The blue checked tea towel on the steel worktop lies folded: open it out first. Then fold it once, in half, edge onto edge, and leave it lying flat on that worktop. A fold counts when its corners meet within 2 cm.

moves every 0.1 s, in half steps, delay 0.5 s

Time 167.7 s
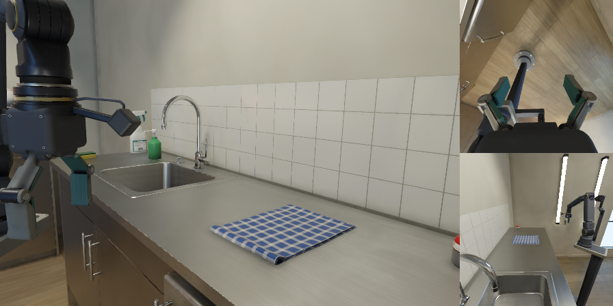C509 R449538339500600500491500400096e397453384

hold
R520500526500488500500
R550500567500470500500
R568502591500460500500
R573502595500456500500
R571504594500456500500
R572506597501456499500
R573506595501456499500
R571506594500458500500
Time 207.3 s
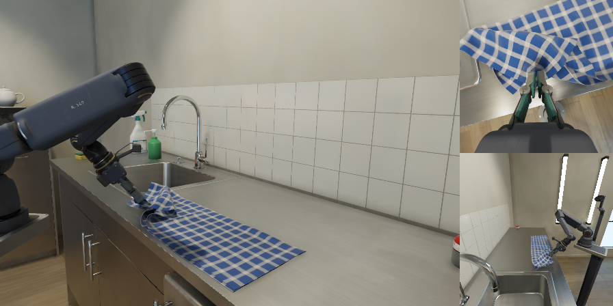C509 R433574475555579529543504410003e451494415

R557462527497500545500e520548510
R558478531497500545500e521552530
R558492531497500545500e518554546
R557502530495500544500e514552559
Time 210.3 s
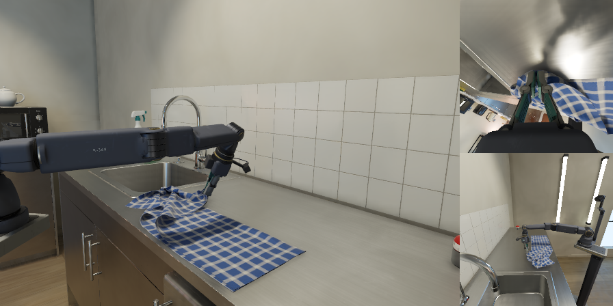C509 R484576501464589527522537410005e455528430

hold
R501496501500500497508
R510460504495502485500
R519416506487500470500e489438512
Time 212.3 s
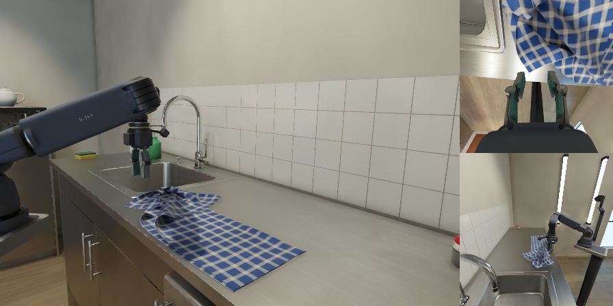C509 R430559488501600499576499435042e453501417

R505546507500550500500e503512508
R504554504500548500500e506520508
R500564503500532500500e508526510
R500566503500514500500e508530510
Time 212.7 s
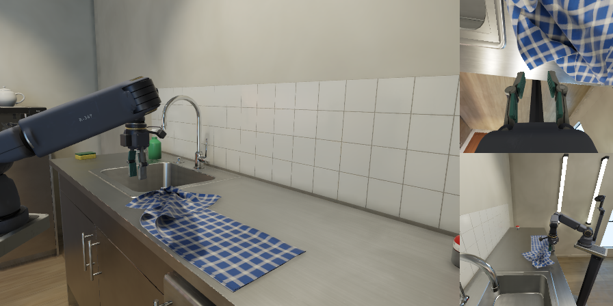C509 R429559487500600500576500435042e453501417

R500558500
R500542500501502501500
R500524500
R500512500
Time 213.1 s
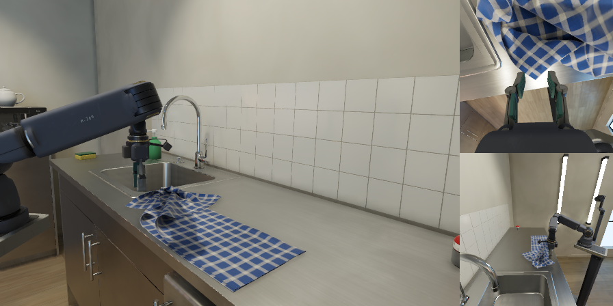C509 R430571489500600500547500412042e454503419

hold
hold
hold
hold
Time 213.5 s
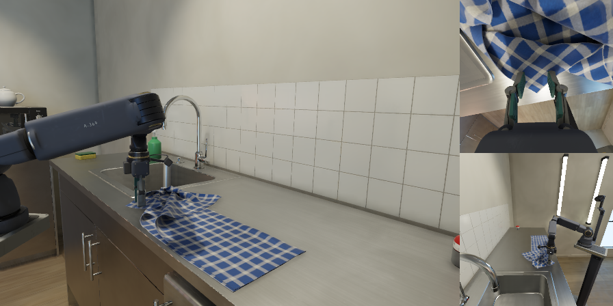C509 R430582489499600500543500410042e455508421

R496506502500502500500
R481506510500512500500
R461506519500526500500e490502532
R455506524499532501500
R453504525499532501500
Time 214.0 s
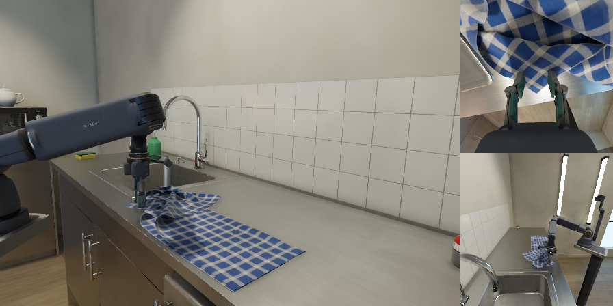C509 R430582489499600500543500410043e455509421

R452504524500532500500
R453504525500534500500
R453504525501534501500e482502538
R456504522501530501500e483506533
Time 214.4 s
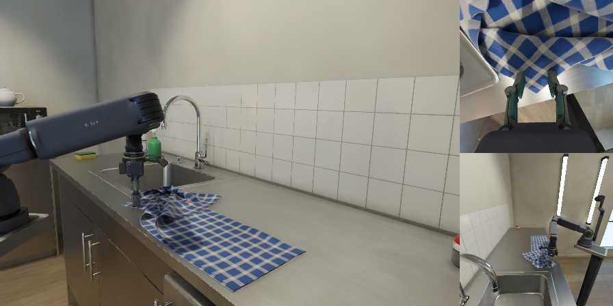C509 R424582492500600500530500405043e454508424

R472504513499518501500
R490496505
R500452500500502500500
R508406494501502501500e496452472
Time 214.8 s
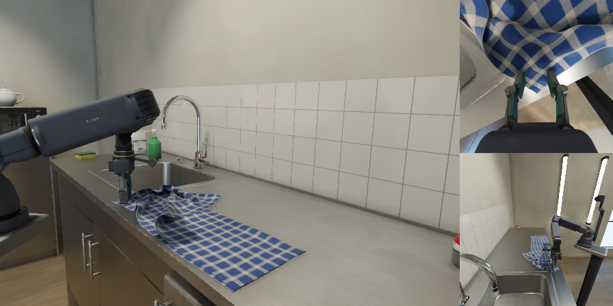C509 R414582498500600500505500400042e449506433

R531402469500510500500e508450443
R555420442500520500500e517454418
R571440424500526500500e520462400
R576456415497528500500e517470391
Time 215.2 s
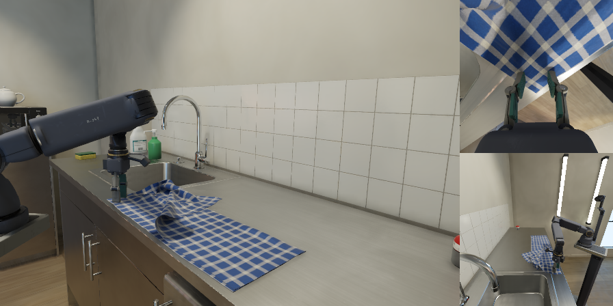C509 R410581500499600499494499400042e447506438

R579466412497530500500e511476392
R583472411497532500500e504482391
R583478408497532500500e497488393
R583480408499532499500e492492396
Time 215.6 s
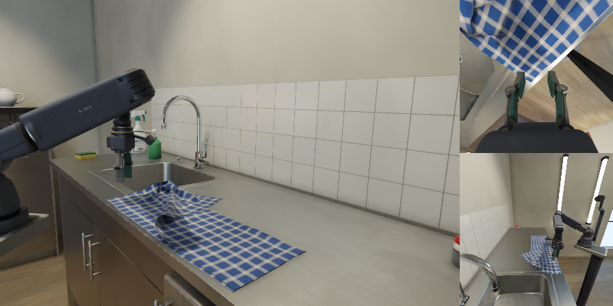C509 R418561491499600501483500401042e448496426

R581484407499532499500e485496400
R581490407499534499500e481498408
R580494405500536500500e477502412
R579498404503536500500e473506416
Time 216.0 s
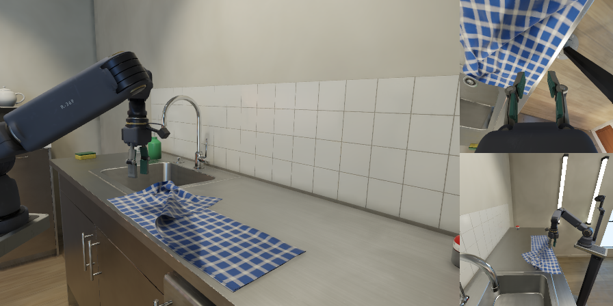C509 R436554472499600500461500408042e450490402

R577504403508538500500e469514412
R574508403514540499500e464524408
R571510403521538500500e460534404
R568514400526538501500e455546406
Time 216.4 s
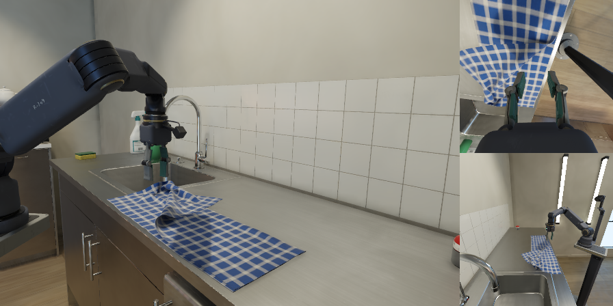C509 R454551451499600501439500421042e448490379

R566520400531540504500e453558409
R564524402537540507500e453570417
R563528403540538509500e454580429
R560532403543538512500e460588443
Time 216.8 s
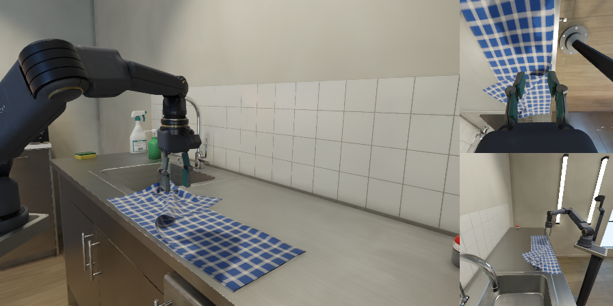C509 R471552430500600510419505442042e441493359

R557536404546536515500e467592456
R553540408545534516500e479590473
R546540423539528516500e491578489
R535534440532520515500
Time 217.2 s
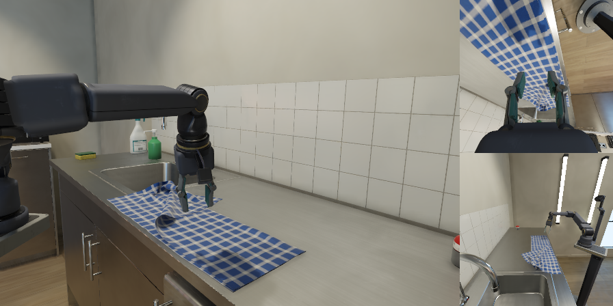C509 R484556411502595532406512468042e431506339

R518518468517512508500
R505506491
R501500501
hold
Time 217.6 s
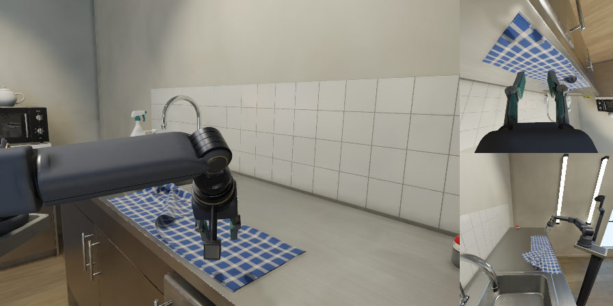C509 R498565387505576565400505502042e424526329

hold
hold
hold
R501498501
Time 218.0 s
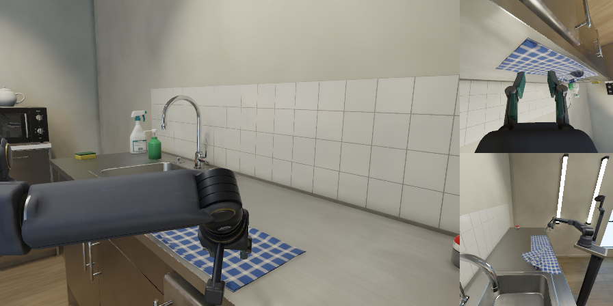C509 R501568381507568573400499510042e424535329

hold
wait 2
R505532510499496501500
R511562521497494500500
R512560519e516534515
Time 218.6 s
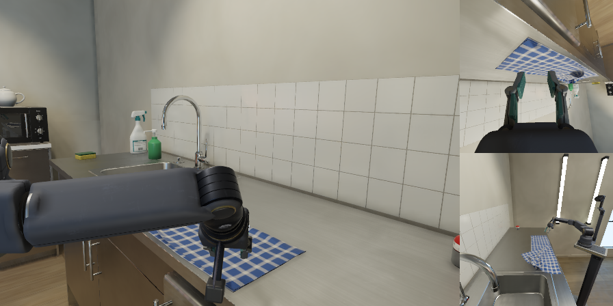C509 R501568381507569572400500510042e424534329

R508544512500498500500
R503526506500498500500
R501512501
R500504500
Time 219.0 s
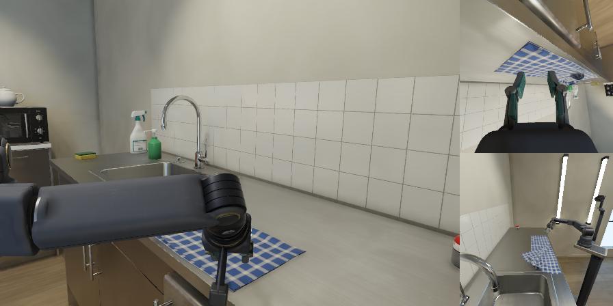C509 R502573383505569572400499508042e425535330

hold
hold
hold
hold
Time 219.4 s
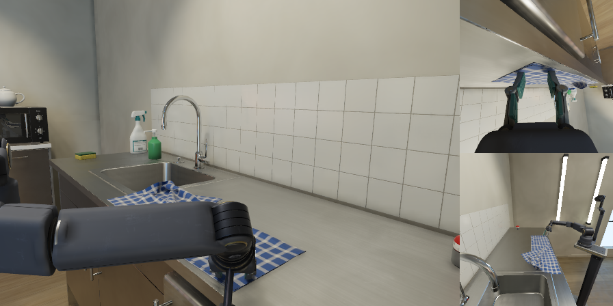C509 R504581385504569572400499506043e428541333

R500502500497500500495
hold
R500504500500500500500
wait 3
R501504499499500499495
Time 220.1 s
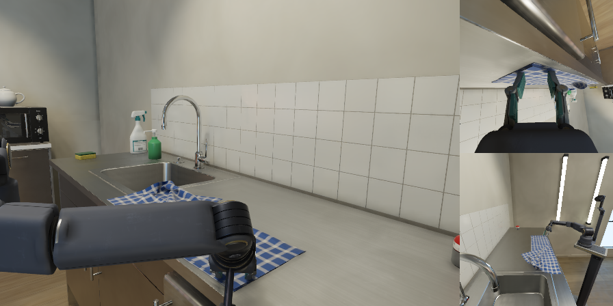C509 R504581385503570571400499506043e428540333

hold
hold
hold
R499504499500500500495
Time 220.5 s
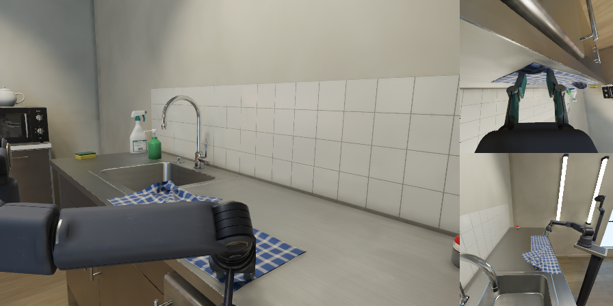C509 R504581385503569572400499506038e428540333

hold
hold
R501504499499502499497
hold
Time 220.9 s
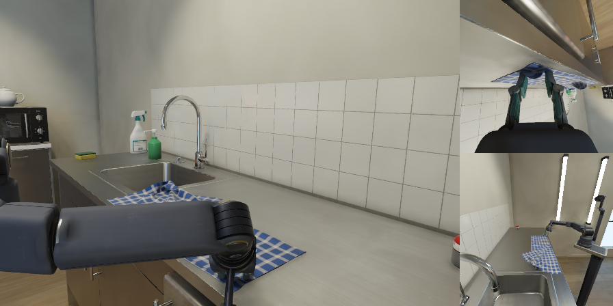C509 R504581385503570572400499505033e428540333

hold
hold
R500504500499500501497
hold
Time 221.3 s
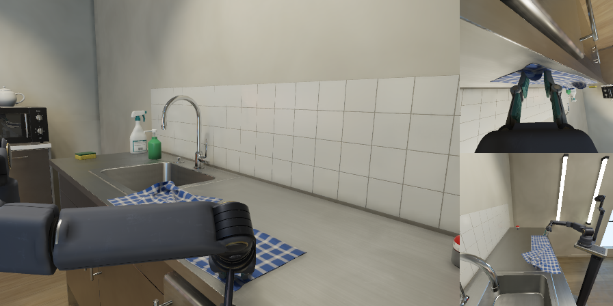C509 R504581385503569572400499505029e428540333

hold
hold
R499504499499500499495
hold
R500504497
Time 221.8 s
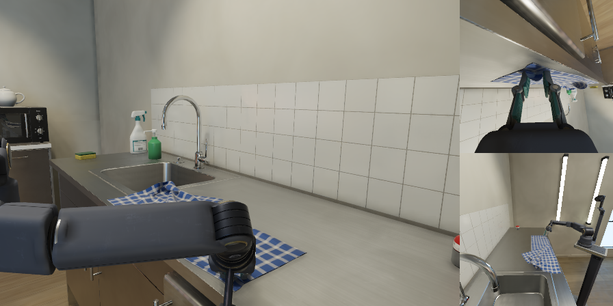C509 R504581385504569572400499506023e428540333

R501504499500500500500
R501504499500500500495
hold
hold
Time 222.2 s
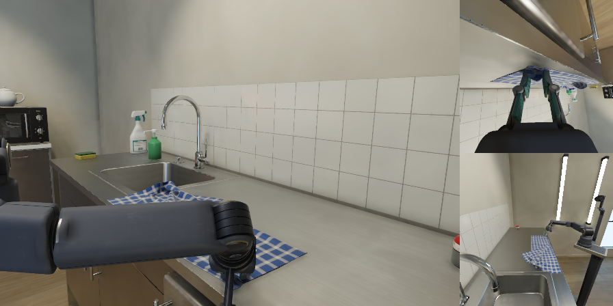C509 R504581385503570572400499506020e428540333

hold
R499504499500500500493
R499504499500500500493
R500504500499500499495
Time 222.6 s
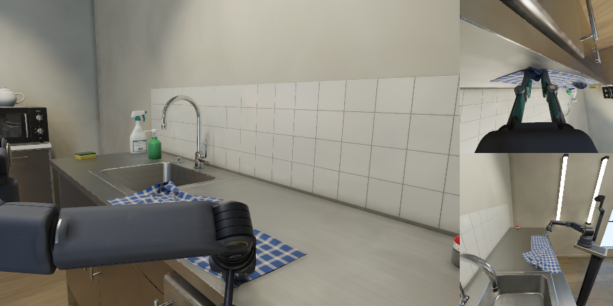C509 R504581385503569572400499506018e428540333

hold
hold
hold
hold
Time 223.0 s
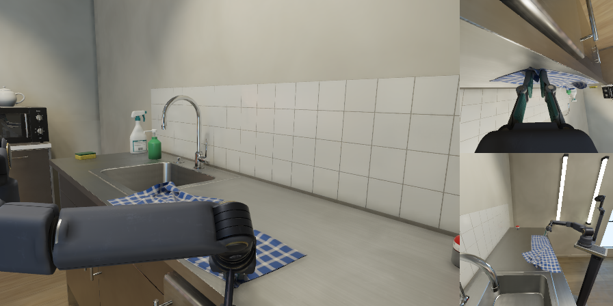C509 R504581385503569572400499506013e428540333

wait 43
R500496500
R501482501
R500470503
R499464501
R500472500e500490500
R500488500
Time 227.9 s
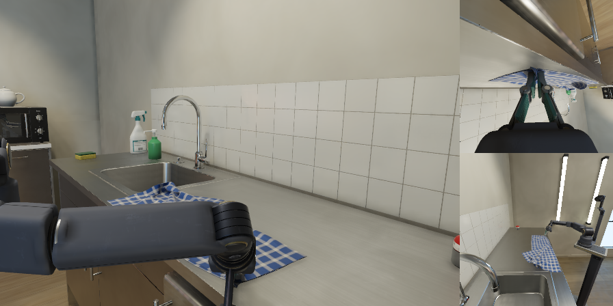C509 R504581385504569572400500505003e428540333

hold
R500500500
hold
R500510500
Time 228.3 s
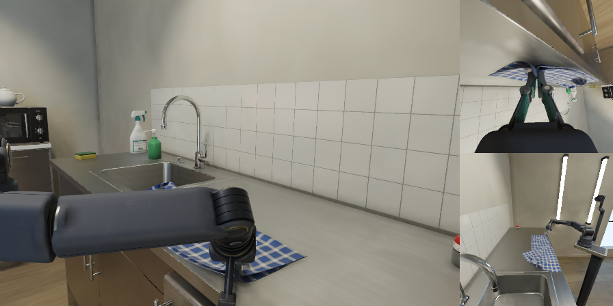C509 R504576385504570572400500506003e428537332

R500528500
R500530500500500500510
R500514500
hold
hold
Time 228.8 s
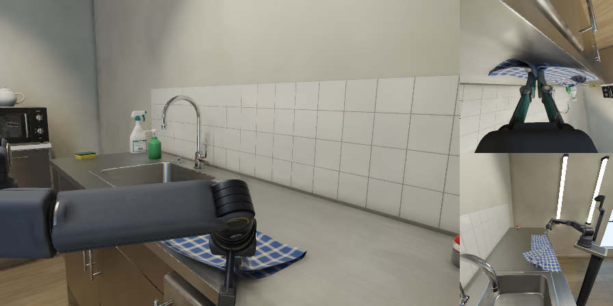C509 R504574385504570572400500505003e428537332

R500500500
hold
hold
hold
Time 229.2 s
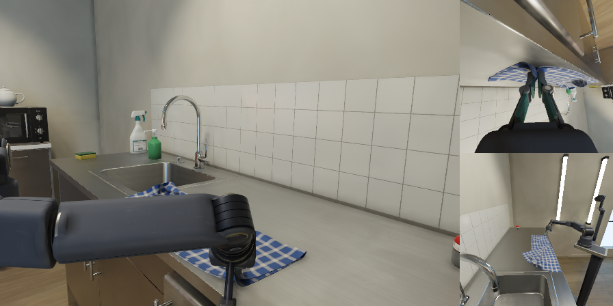C509 R504579385504570572400500505007e428539333

R500500500500500500494
R500500500500500500494
R500500500500500500494
hold
R500500500500500500495
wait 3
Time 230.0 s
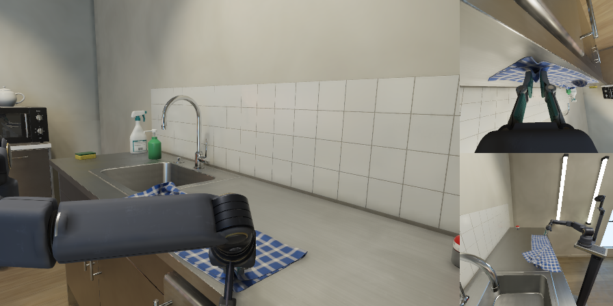C509 R504579385504570572400500505012e428539333

hold
hold
hold
hold
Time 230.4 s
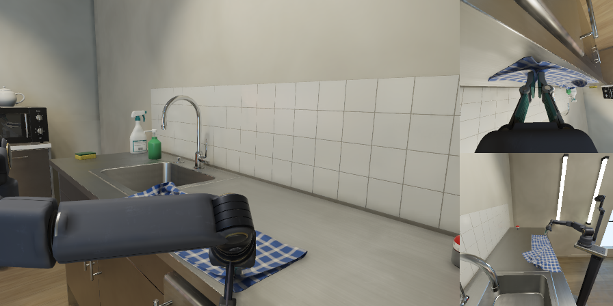C509 R504579385504570572400500505004e428539333

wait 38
R500488500
R500466500
R500464500e501486499
R500482500
hold
hold
hold
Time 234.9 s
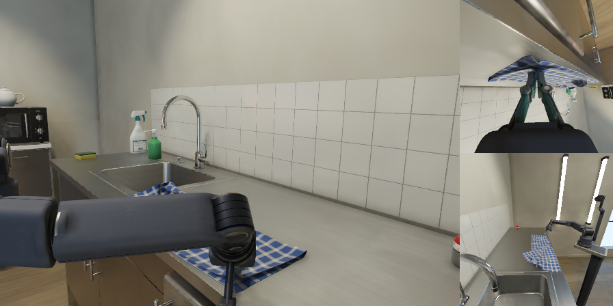C509 R504578385504570572400500505003e428538332

hold
hold
R500502497
hold
R500500500
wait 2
R503488508479502505500
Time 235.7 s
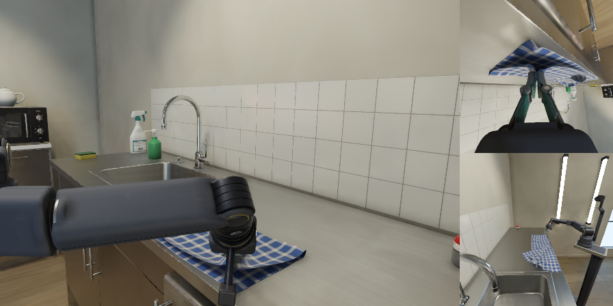C509 R504573385504570572400500505003e428536332

R507476517460504512500
R508470521454504512500e537416536
R510468525452504511500e541422547
R512464532454504512500e549424565
R513456539454504515500e554428584
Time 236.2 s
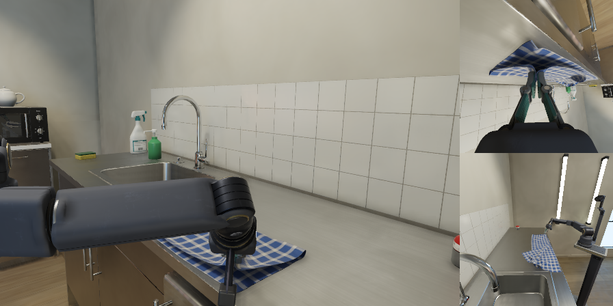C509 R504573385503571570400499506003e428536332

R518448546454504515500e559436605
R523444555455502514500e559448623
R525450565454504510500e554462635
R525458574452504503500e544476642
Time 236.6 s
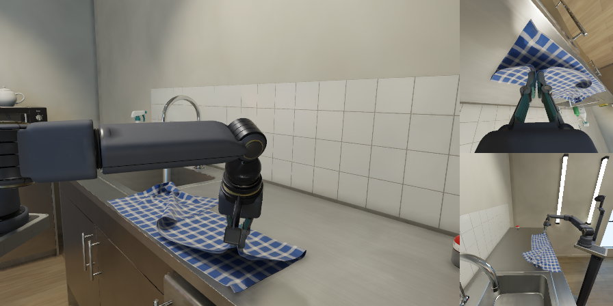C509 R506567389498589545401494510003e436519340

R528470579452504494500e532488644
R530478583454504488500e519496649
R530488589461504478500e506500637
R530500595466502469500
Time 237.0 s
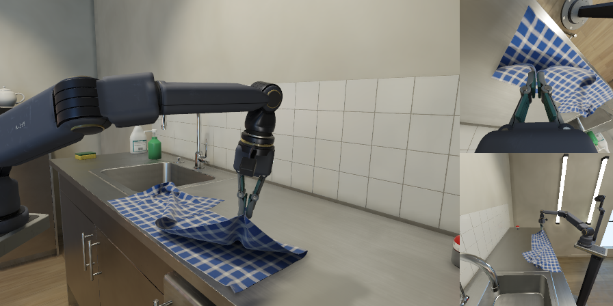C509 R510554402487599507402486517002e448505362

R533518597477500463500
R535534599488500460500
R535552593502498464500
R530570586514498472500
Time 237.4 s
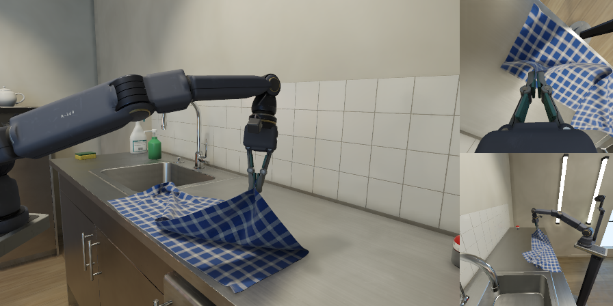C509 R517548419492596472403499524002e456502395

R526584572520500481500
R522590560518500486500e508552518
R516580542514502494500e505554518
R511562526513502498500
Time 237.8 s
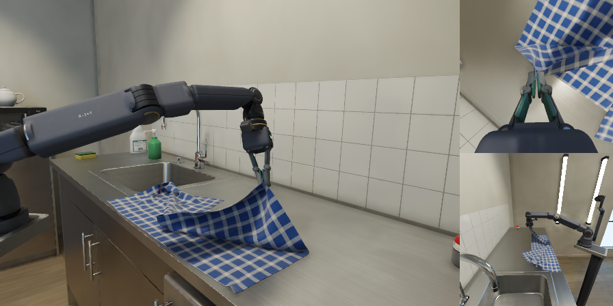C509 R524553441517589458407529523002e455505418

R506536514
R502512504503500500500
R500502500
R501500499500500500500
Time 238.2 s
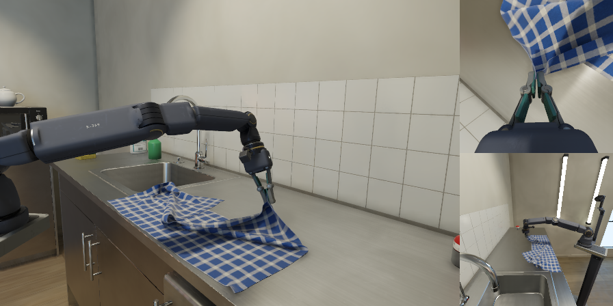C509 R529570455529590468412538527002e455514425

hold
hold
hold
R499500501500500500532
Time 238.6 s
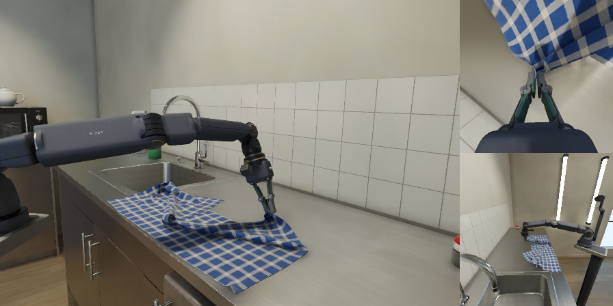C509 R530577458529591472412538530002e455520427

hold
R500500500
hold
hold
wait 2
